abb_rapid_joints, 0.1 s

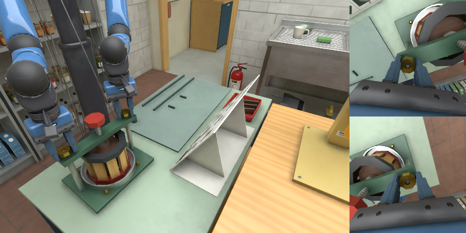R joints 2 42 60 0 -102 168, 668 -234 1006, 0 0 -100, 18 -98 0, 38. L joints -24 37 68 0 -105 -168, 594 -18 1003, 0 0 -100, -21 -98 0, 32. Torso joints 781. Base. Camera 1174 -204 1420, -66 45 -60, 57 82 -1
T_ROB_R: MoveAbsJ [1.8,42.1,59.6,0.1,-101.8,168.0], vmax, fine, tool0;
T_ROB_R: g_MoveTo 37.9;
T_ROB_L: MoveAbsJ [-24.3,37.2,68.0,0.2,-105.3,-168.0], vmax, fine, tool0;
T_ROB_L: g_MoveTo 32.4;
Set_torso [780.8];
Set_base [0.0,0.0,0.0];

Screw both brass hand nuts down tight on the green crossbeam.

T_ROB_R: MoveAbsJ [1.8,42.1,59.7,0.1,-101.8,167.8], vmax, fine, tool0;
T_ROB_R: g_MoveTo 47.5;
T_ROB_L: MoveAbsJ [-24.2,37.5,67.8,0.1,-105.3,-167.8], vmax, fine, tool0;
T_ROB_L: g_MoveTo 43.4;
Set_base [0.0,0.1,0.0];
